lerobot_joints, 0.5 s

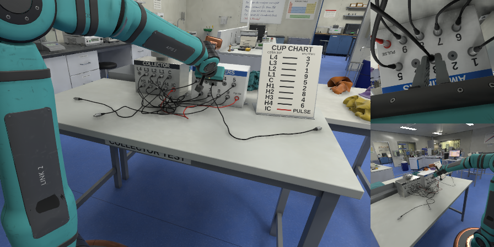R joints 22 -2 111 42 25 -52, 763 -222 115, 81 -3 -59, 4 100 0, 12. Camera -182 -386 364, 86 26 -43, 30 -95 3
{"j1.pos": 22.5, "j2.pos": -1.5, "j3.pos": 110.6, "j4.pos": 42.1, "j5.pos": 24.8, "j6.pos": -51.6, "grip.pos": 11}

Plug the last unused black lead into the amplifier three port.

{"j1.pos": 21.8, "j2.pos": 0.7, "j3.pos": 108.5, "j4.pos": 41.5, "j5.pos": 24.0, "j6.pos": -50.9, "grip.pos": 0}
